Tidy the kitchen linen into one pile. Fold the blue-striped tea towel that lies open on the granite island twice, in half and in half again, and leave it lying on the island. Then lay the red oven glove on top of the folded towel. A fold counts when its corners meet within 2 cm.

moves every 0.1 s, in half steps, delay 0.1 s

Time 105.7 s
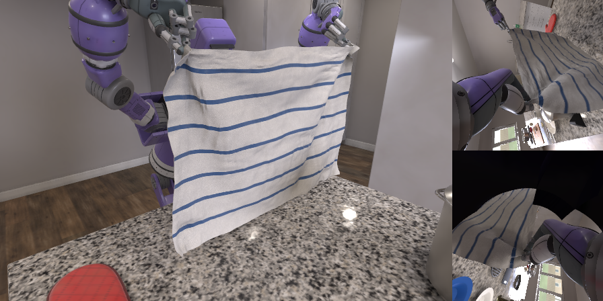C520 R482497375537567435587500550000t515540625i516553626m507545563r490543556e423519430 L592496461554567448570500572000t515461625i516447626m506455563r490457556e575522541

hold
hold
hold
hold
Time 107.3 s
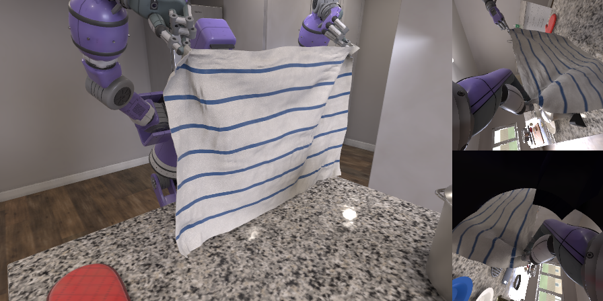C520 R482497375537567435587500550000t515540625i516553626m507545563r490543556e423519430 L592497461554567448570500572000t515461625i516447626m506455563r490457556e575522541

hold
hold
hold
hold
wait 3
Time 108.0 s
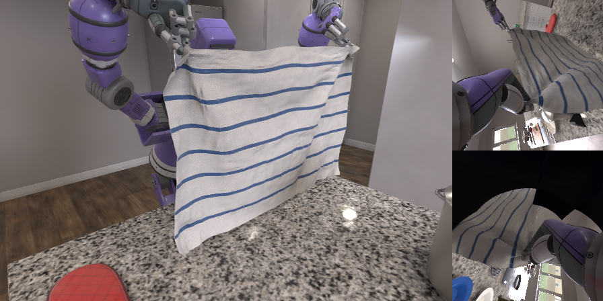C520 R482497375537567435587500550000t515540625i516553626m507545563r490543556e423519430 L592497461554567448570500572000t515461625i516447626m506455563r490457556e575522541

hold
R504510495 L504510495500498500500
R506520491501502502500e491512496 L506522491
R498530501504504502500 L500530500503496505500
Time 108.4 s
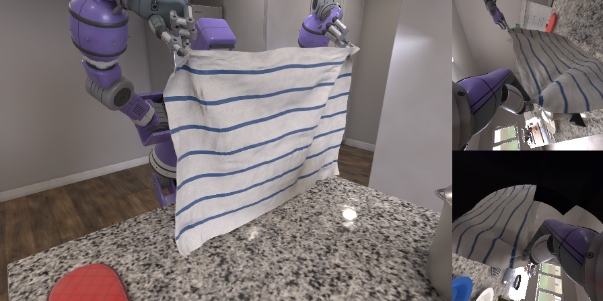C520 R483499374536567435587500549000t515540625i516553626m507545563r490543556e423521430 L593499460554567449569500572000t515461625i516447626m506455563r490457556e576523541

R486532518509504504500 L486530518507494507500
R469532538513504506500 L469530541509494511500
R459528551517506508500 L458528554513496513500
R454530559521506511500 L456530558516496518500
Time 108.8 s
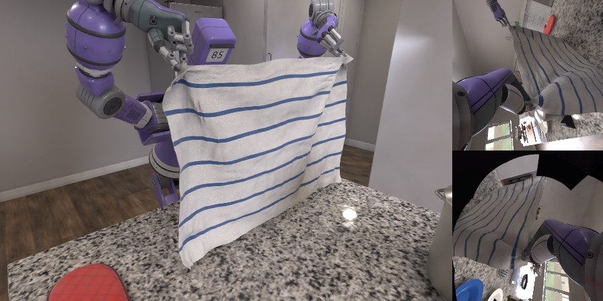C520 R478505381531573440589500546000t515540625i516553626m507545563r490543556e415526428 L587505467551573455566500575000t515461625i516447626m506455563r490457556e579527547

R455530556524504511500 L457530555517496520500
R457532555524504511500e461514505 L457532555517496520500e508510535
R458532554525504513500e460514508 L457532555517496520500e504508537
R457534555526504512500 L458534557518494522500
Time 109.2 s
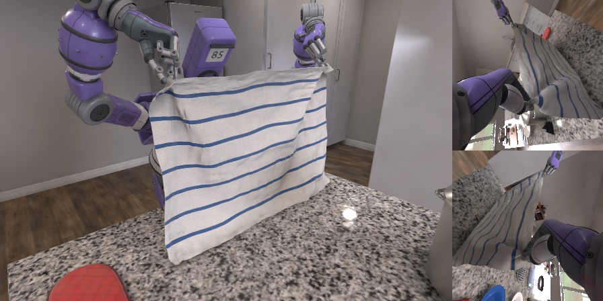C520 R468512393523584451590500543000t515540625i516553626m507545563r490543556e406530429 L578512479542584466564500577000t515461625i516447626m506455563r490457556e580529554

R457536552526504512500 L460534553516496523500
R460538549525504510500 L461538550516496523500
R463538547525504510500 L464538548517496520500
R465538546522504510500 L466540544517498520500
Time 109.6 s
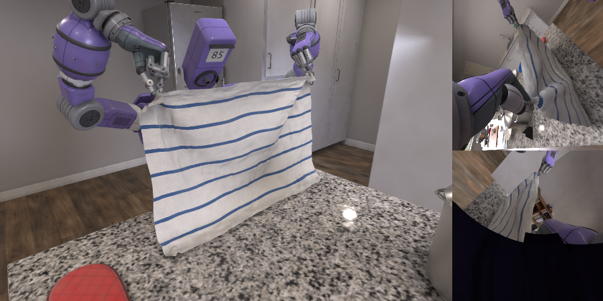C520 R460520404515593466592500540000t515540625i516553626m507545563r490543556e399535431 L570520490530593477561500579000t515461625i516447626m506455563r490457556e582533560

R464540544522502510500 L466540544515498521500
R465544543522502510500 L466542544514498519500
R465542543522502510500 L466542544514498519500
R465544543522502510500 L468542543514498519500
